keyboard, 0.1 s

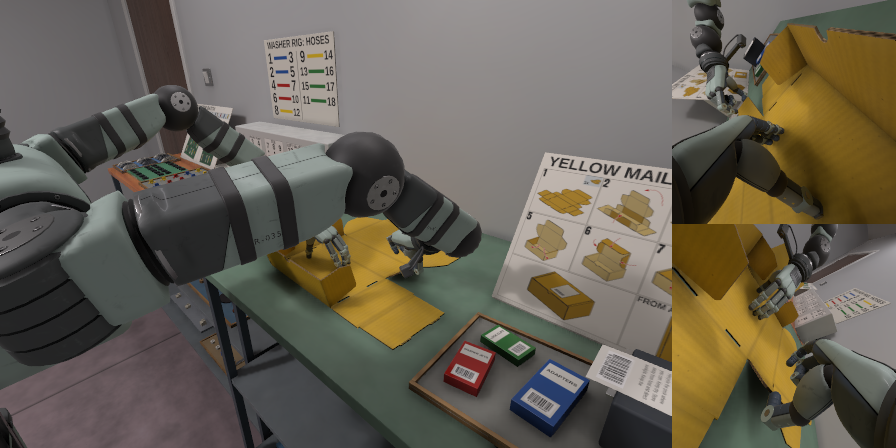R 122 420 704, 7 94 35, -49 -27 83, 26, tips 12 14 89, 13 69 92, 5 37 63, -8 34 55. L -54 455 789, 8 100 1, -78 6 62, 81, tips 11 16 101, 17 -89 104, 2 -88 106, -10 -90 102. Base. Camera 1317, -3 41 91, 100 6 0

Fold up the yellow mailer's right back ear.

R> a7 r6 w8 k1 l1 x1 thumb 1 -1 0 L> x4 B 0 0 0.1
